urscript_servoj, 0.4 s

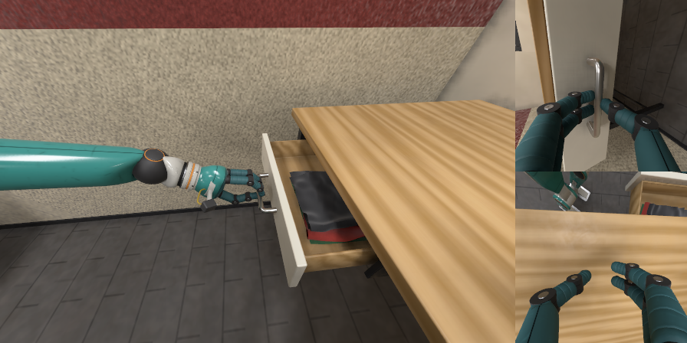R joints 119 90 -125 144 82 -52 38, 298 -251 941, 13 11 -99, 81 57 17, 28, tips 0 -23 146, 12 22 146, -12 22 147. L joints 21 50 -46 87 122 -22 -85, 443 162 715, 47 -75 -47, -25 40 -88, 6, tips 0 7 144, 12 -16 146, -12 -16 146. Torso joints 486. Base. Head 25 42. Camera 183 35 1049, 67 32 -67, 42 -91 0
servoj([2.0705, 1.5682, -2.1863, 2.5093, 1.4247, -0.9071, 0.6701]) # right
rq_move(199) # right
set_thumb([0.000, -0.023, 0.146]) # right
set_index([0.012, 0.022, 0.146]) # right
set_middle([-0.012, 0.022, 0.147]) # right
servoj([0.3646, 0.8657, -0.8034, 1.5246, 2.1314, -0.3770, -1.4799]) # left
rq_move(244) # left
set_thumb([0.000, 0.007, 0.144]) # left
set_index([0.012, -0.016, 0.146]) # left
set_middle([-0.012, -0.016, 0.146]) # left
set_torso([0.486])
set_base([0.000, 0.000, 0.0000])
set_head([0.4374, 0.7314])

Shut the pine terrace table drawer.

servoj([2.0709, 1.5675, -2.1858, 2.5073, 1.4266, -0.9070, 0.6683]) # right
rq_move(198) # right
set_thumb([0.000, -0.024, 0.146]) # right
set_index([0.012, 0.023, 0.147]) # right
servoj([0.4270, 0.8324, -0.8538, 1.4945, 2.0955, -0.3440, -1.4233]) # left
rq_move(255) # left
set_thumb([0.000, -0.011, 0.134]) # left
set_index([0.012, -0.001, 0.140]) # left
set_middle([-0.012, 0.000, 0.140]) # left
set_base([0.000, 0.000, 0.0002])
